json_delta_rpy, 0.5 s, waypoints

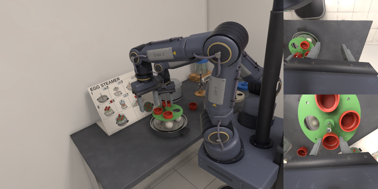R 441 96 131, 0 0 -100, 64 77 0, 49. L 303 321 271, 0 0 -100, 15 99 0, 61. Camera -281 753 688, 74 -51 -44, -62 -77 -15

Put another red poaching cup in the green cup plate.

{"right": {"position": {"x": -0.4, "y": 0.5, "z": -7.7}, "rotation": {"roll": 0.1, "pitch": 0.0, "yaw": 0.0}, "grip": 0.40}, "left": {"position": {"x": -0.2, "y": -0.2, "z": 0.1}}}
